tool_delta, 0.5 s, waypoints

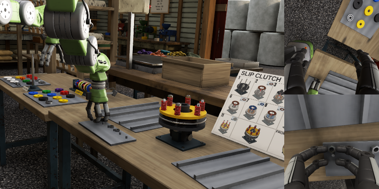R -171 425 1303, 0 100 0, 56 0 -83, 16, tips 19 -16 131, 18 17 131, -18 16 131, -18 -16 130. L -428 215 1585, 0 100 0, 46 -1 89, 126, tips 19 74 147, 18 -74 147, -18 -74 146, -18 74 147. Base. Camera 1250, 1 22 98, 100 -6 0

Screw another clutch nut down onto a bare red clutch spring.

R499501501500500500484t500513491i500478487m500478488r500522488 L500500500t500499501i500501500m500500500r500501499 B500500500
